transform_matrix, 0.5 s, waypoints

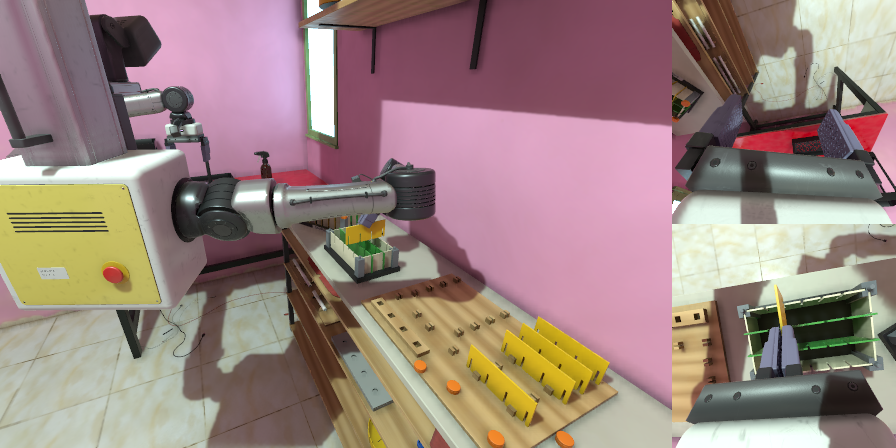R 337 -546 153, -24 52 -82, 90 43 0, 2. L 449 12 336, 0 0 -100, 0 100 0, 94. Base. Camera -563 -456 557, 91 0 -41, 0 -100 -1
right matrix: -0.354 0.902 -0.245 0.337 0.737 0.431 0.521 -0.546 0.576 0.004 -0.818 0.153; gripper: 0.002
left matrix: -1.000 0.000 0.000 0.449 0.000 1.000 0.000 0.012 0.000 0.000 -1.000 0.336; gripper: 0.094
base: 0.000 0.000 0.000

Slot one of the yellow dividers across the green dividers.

right matrix: -0.354 0.903 -0.244 0.337 0.737 0.430 0.522 -0.545 0.576 0.005 -0.817 0.141; gripper: 0.000
